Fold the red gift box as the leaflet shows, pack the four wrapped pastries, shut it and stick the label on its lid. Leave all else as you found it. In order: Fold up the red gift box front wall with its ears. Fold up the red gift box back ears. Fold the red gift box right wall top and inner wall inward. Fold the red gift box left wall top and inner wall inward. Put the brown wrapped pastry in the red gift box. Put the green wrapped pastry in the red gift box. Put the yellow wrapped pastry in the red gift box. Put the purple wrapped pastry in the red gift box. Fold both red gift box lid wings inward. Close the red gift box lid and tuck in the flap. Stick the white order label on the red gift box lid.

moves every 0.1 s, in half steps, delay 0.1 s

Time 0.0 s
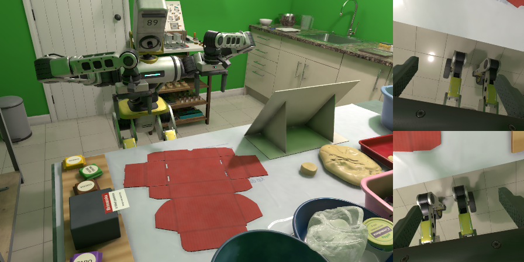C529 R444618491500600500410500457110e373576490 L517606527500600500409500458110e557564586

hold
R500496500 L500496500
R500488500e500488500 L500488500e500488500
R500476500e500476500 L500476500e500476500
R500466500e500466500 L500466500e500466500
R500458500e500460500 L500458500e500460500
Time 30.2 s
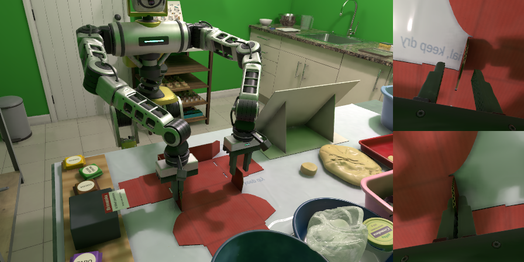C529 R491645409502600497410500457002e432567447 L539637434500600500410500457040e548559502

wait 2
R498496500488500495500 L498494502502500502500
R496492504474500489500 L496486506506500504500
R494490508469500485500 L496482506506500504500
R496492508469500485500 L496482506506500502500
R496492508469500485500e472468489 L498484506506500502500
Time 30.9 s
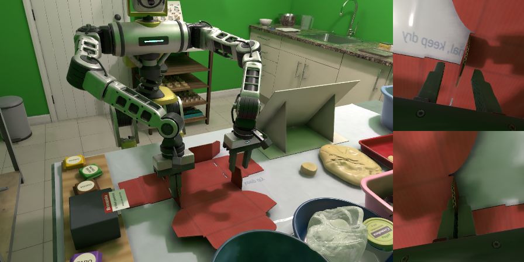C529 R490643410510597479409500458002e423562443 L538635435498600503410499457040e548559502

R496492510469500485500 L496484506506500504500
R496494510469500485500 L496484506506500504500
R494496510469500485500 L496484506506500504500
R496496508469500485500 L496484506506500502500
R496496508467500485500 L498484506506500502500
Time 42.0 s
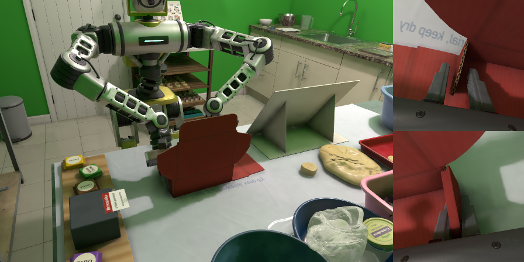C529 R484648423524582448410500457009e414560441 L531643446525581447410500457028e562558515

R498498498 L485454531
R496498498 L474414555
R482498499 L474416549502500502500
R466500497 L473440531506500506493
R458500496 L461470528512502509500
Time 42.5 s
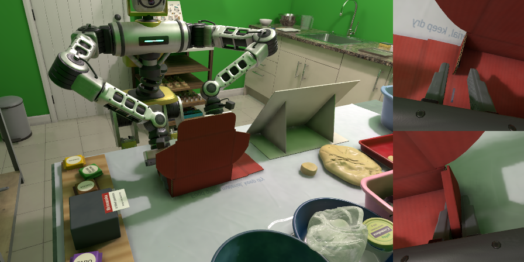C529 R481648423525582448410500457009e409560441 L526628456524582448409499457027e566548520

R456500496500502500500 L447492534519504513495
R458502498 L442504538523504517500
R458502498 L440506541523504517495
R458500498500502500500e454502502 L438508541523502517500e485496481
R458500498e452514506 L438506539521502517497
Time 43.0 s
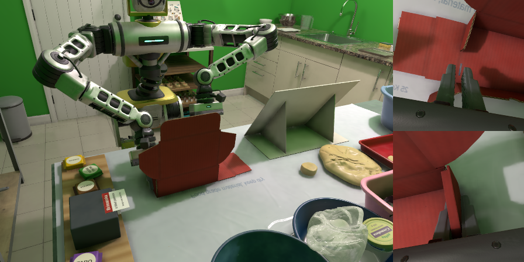C529 R471648422525582448409500458009e401559440 L513626464512592462409495460011e564546518

R458502498e452508506 L440504539521504517500
R458502496500502500500e460500506 L440506541523504517494
R458502498e454510510 L440506541523504517500
R460500496e452512512 L442504538521504517500
R474502499e468510509 L463504524512502511500
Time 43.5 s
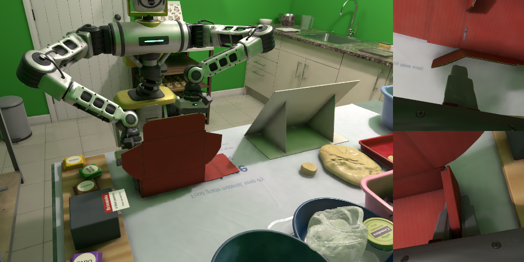C529 R459648421524582447409500459009e388561442 L496627475496598481409488461000e560547513

Re488508504
hold
hold
hold
hold
L502500500
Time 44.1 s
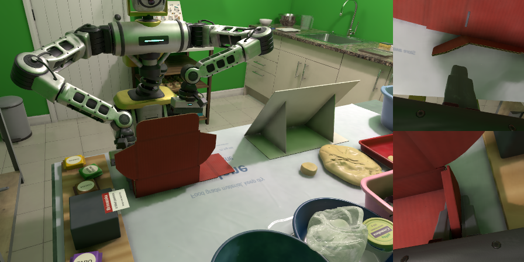C529 R456648421524582447409500459009e384562443 L492627478491599486409486461000e559548512

hold
hold
hold
L500530500
L498558500
L496570502
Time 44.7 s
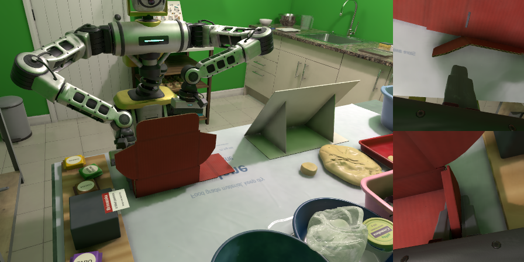C529 R456648421524582447409500459009e384562443 L492630478491599486409486461000e559550512

L500564500
L532544489
L561522473
L558508452
L537502432
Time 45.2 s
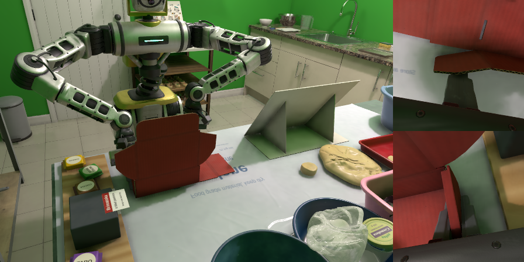C529 R456648421524582447409500459009e384562443 L498643476491599487409486461000e560558513

L503498424
L473500427
L444500448e444504448
L427500475
L428498501
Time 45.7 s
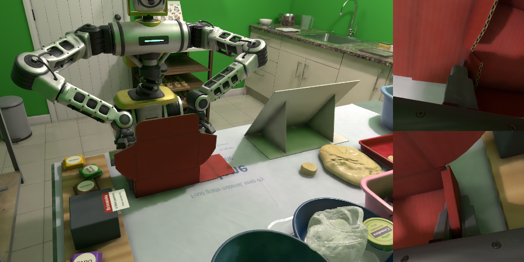C529 R456648421523582448409500459009e384562443 L494644457491599487409486461000e550559503

L447494516
L496472502
L543446480500500500510
L557426484500500500506
L556424496502500502503
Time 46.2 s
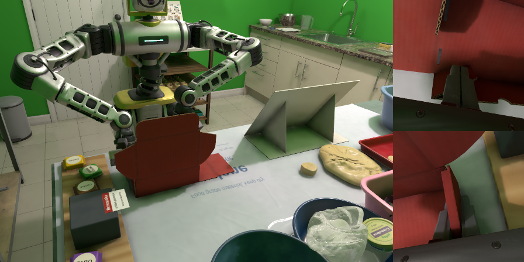C529 R456648421524582448409500459009e384562443 L490638457491599486409486461010e549555503

L574450505
L598482510502500504510
L611500513504500506500
L611504511504500508511
L611504511504502506500
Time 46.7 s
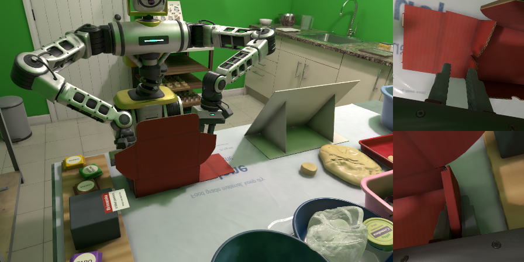C529 R456648421524582448409500459009e384562443 L516627458487598489410483460034e566551521

L611504513504500506511
L611504513504500506500e526502551
L603504512502500506500
L564500505
hold
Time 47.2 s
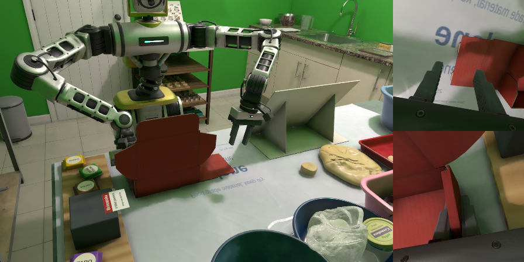C529 R456648421524582448409500459009e383562443 L543628462481598491411479460045e573552532

hold
L498502500
hold
hold
R498500498505500488500 L496498500500492504500
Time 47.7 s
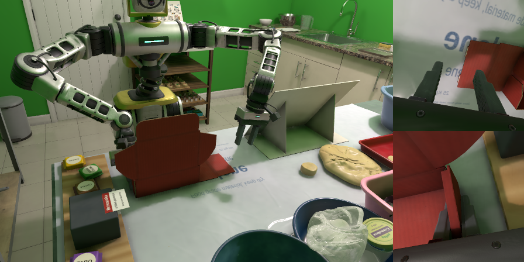C529 R456648421524582448409500459009e383562443 L545628462481598491411479460045e573553533

R498500498511500474500 L492494500502484510500
R496498498513500467500 L490492500502482512500
R496498498513500467500e445514526 L492494500500482512500
R498498498513500469500 L492494500500482512500
R496496498513500471500e455520528 L486496499500482510500
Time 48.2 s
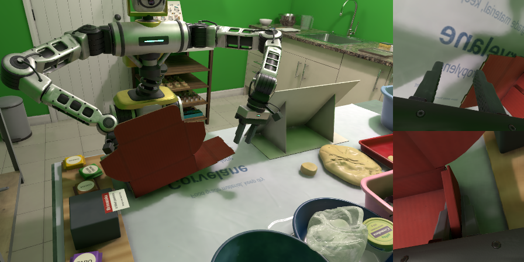C529 R455647420545578457413529461009e370565449 L543626462473596489421471446045e574553536

R496498498507500482500 L465506487500488506500
R498498498500500496500 L445512476498496502500
R504500500495500512500 L447500476492502498500
R506500502489500524500 L461484482484506495500
R512494505489500520500 L467488483480508495500
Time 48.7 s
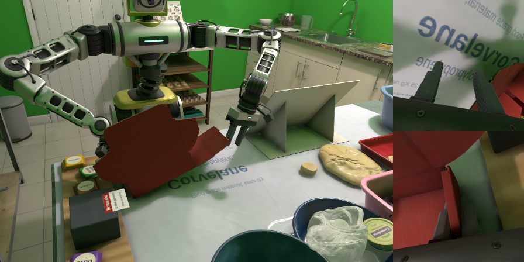C529 R454648420543579456412526461009e370566449 L532625457472594482423467445045e572553532

R508496504493500514500 L475504485482508497500
R506498504496500512500 L478510489482510499500
R506498504495500512500 L478512489482510497500
R506496502493500518500 L473516485484510493500
R506498502491500522500 L463518480485512487500
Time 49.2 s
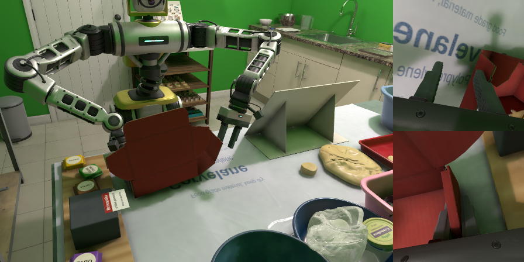C529 R455648420532581451409511460009e375566447 L527627454473592470418462456045e573554532

R508500502493500514500 L451506474491514480500e472486449
R506502504498500504500 L441490470497514480500
L445486474499510484500
L455492480
R500500500498500500500 L459496480498502502500
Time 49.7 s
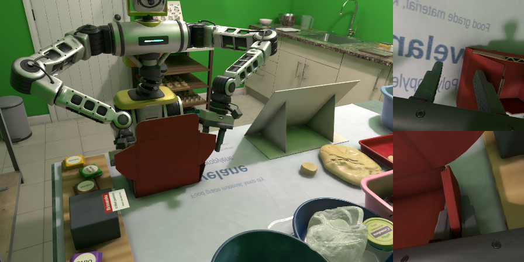C529 R456648421524582448409501459009e381566445 L513626447483593467410473467045e564552518

L459500480496504510515
L469512483489508526500
L477522487482512543482
L475520487480512547500
L467512485482510539477
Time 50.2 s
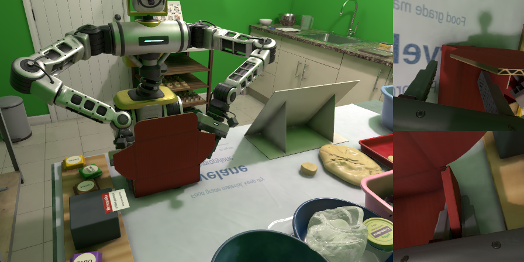C529 R456648421523582448409500459009e381566445 L504629442456580460419445479040e566563521

L476516491492502506500
R504498500498500500500 L488522498503494472500e476460457
L494528500502488456500e468456447
R502500498 L498534502498486454495e466482455
L502540504494484450500e458504454
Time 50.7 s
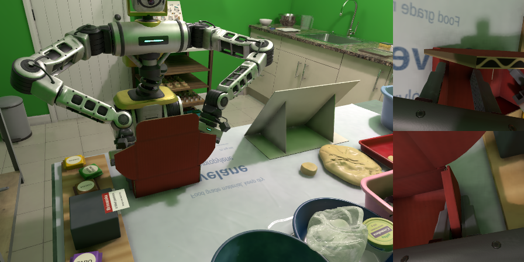C529 R456648421523583448409500459009e381566445 L501635441475586455411461476032e561560514

L500548504490480446497e448518448
L502546504488478448500
L502542504488478454496
L504524502493484466500
L502510502499490482490
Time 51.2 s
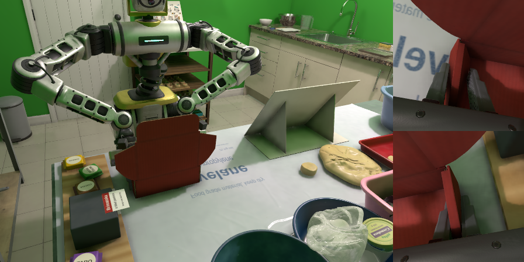C529 R456648421523582448409500459009e381566445 L501644442517583447407496463026e549565503

L508500504502494494488
R502498500 L512496504500498498490
L514496499500500496490
L514496497502500494490
L512498498502498496490
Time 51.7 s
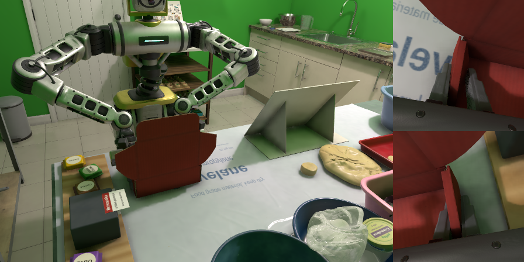C529 R456648421524582448409501460009e381566445 L503643442521582447408498460020e547565502

L510500500502498496490
L506500500502498494490
L506500500502498494491
hold
hold
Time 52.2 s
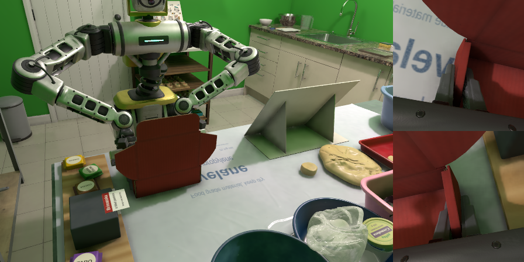C529 R456648421523582447408500460009e381566445 L503643442522582448409499460012e547565502

L502500498500500496495
hold
hold
hold
L502510500
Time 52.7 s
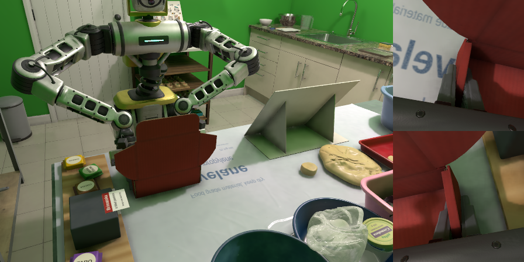C529 R456648421523582447408500460009e381566445 L504643442523582448408500460009e547564502

L502520500
L502530500
L502538502502498500500
L502544502
L502548502
